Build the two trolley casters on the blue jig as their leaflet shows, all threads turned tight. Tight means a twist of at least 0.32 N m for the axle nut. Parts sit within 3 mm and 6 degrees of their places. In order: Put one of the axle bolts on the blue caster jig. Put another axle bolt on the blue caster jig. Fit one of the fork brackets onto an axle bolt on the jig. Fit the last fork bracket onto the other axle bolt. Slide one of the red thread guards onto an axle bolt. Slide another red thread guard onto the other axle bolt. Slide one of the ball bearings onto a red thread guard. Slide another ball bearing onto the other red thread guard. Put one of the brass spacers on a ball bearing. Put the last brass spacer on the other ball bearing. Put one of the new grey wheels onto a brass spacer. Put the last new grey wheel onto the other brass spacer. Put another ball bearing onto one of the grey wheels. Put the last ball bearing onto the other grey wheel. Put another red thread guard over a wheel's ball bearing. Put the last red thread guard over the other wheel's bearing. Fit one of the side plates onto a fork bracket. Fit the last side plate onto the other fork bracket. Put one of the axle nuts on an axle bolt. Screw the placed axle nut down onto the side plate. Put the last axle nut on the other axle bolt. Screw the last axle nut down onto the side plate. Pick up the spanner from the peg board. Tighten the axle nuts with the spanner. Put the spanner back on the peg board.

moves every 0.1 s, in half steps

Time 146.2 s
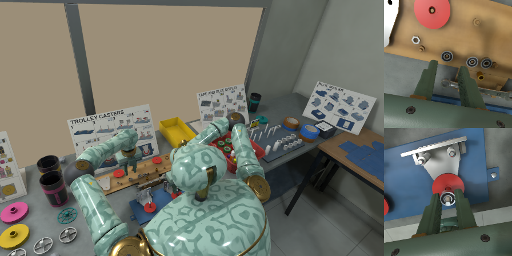C535 R508720426500600500583500555020e564638462 L448715446500600500583500556031e425648378

R504502495
hold
R504500502
R503502503
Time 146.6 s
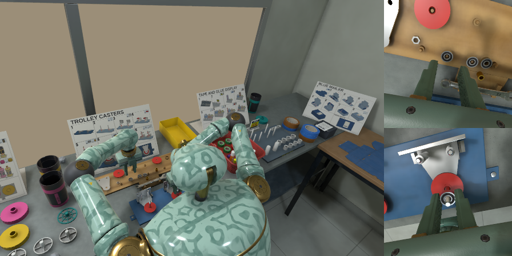C535 R509720426500600500583500555020e565638462 L448715446500600500583500556031e425648378

R500504500
R499506497
R499508497
R500510500
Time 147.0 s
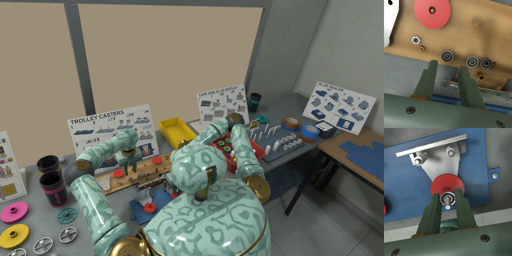C535 R508722426500600500583500555020e564639462 L448715446500600500583500556031e425648378

R500510500
R501510498
R501510498
R501510498
